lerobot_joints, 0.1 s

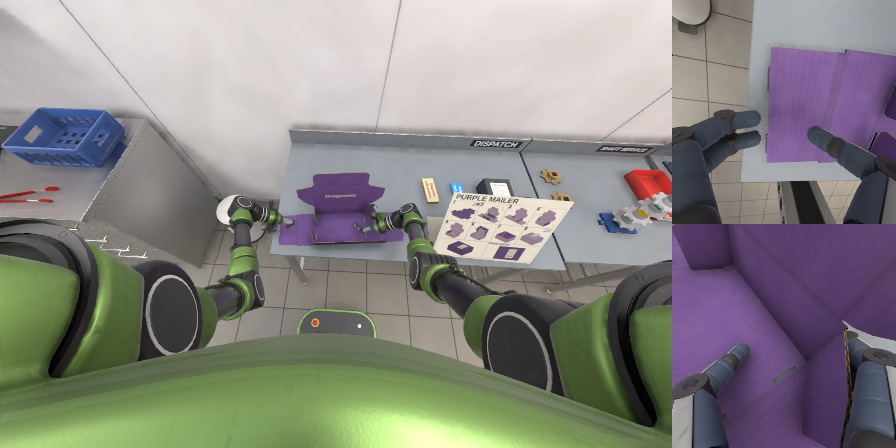R joints 5 22 39 52 -84 -26, 594 -80 32, 53 68 -51, 85 -43 32, 76, tips 0 -47 145, 12 46 146, -12 46 146. L joints 21 10 69 48 -91 68, 509 276 27, 9 -15 -98, 10 -98 15, 45, tips 0 32 129, 12 -30 131, -12 -30 131. Torso joints 759. Base. Camera 94 5 944, 44 3 -90, 7 -100 0
{"right_j1.pos": 5.1, "right_j2.pos": 21.8, "right_j3.pos": 39.3, "right_j4.pos": 51.6, "right_j5.pos": -83.7, "right_j6.pos": -25.7, "right_grip.pos": 60, "right_thumb_x.pos": 0.0, "right_thumb_y.pos": -47.0, "right_thumb_z.pos": 145.3, "right_index_x.pos": 11.5, "right_index_y.pos": 45.9, "right_index_z.pos": 146.3, "right_middle_x.pos": -11.5, "right_middle_y.pos": 46.0, "right_middle_z.pos": 146.5, "left_j1.pos": 21.4, "left_j2.pos": 9.9, "left_j3.pos": 69.2, "left_j4.pos": 47.8, "left_j5.pos": -91.3, "left_j6.pos": 68.5, "left_grip.pos": 36, "left_thumb_x.pos": 0.0, "left_thumb_y.pos": 31.7, "left_thumb_z.pos": 129.1, "left_index_x.pos": 11.5, "left_index_y.pos": -30.5, "left_index_z.pos": 130.8, "left_middle_x.pos": -11.5, "left_middle_y.pos": -30.3, "left_middle_z.pos": 130.7, "t1.pos": 758.6, "forward.pos": 0.0, "left.pos": 0.0, "turn_left.pos": 0.0}

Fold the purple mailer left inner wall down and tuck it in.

{"right_j1.pos": 4.8, "right_j2.pos": 21.2, "right_j3.pos": 39.3, "right_j4.pos": 51.2, "right_j5.pos": -82.1, "right_j6.pos": -26.1, "right_grip.pos": 59, "right_thumb_x.pos": 0.0, "right_thumb_y.pos": -48.3, "right_thumb_z.pos": 146.4, "right_index_x.pos": 11.5, "right_index_y.pos": 40.4, "right_index_z.pos": 146.9, "right_middle_x.pos": -11.5, "right_middle_y.pos": 45.1, "right_middle_z.pos": 146.2, "left_j1.pos": 20.6, "left_j2.pos": 13.6, "left_j3.pos": 60.8, "left_j4.pos": 47.3, "left_j5.pos": -90.1, "left_j6.pos": 68.6, "left_grip.pos": 36, "left_thumb_x.pos": 0.0, "left_thumb_y.pos": 31.6, "left_thumb_z.pos": 129.4, "left_index_x.pos": 11.5, "left_index_y.pos": -30.2, "left_index_z.pos": 130.9, "left_middle_x.pos": -11.5, "left_middle_y.pos": -30.0, "left_middle_z.pos": 130.4, "t1.pos": 758.1, "forward.pos": 0.0, "left.pos": 0.1, "turn_left.pos": 0.0}
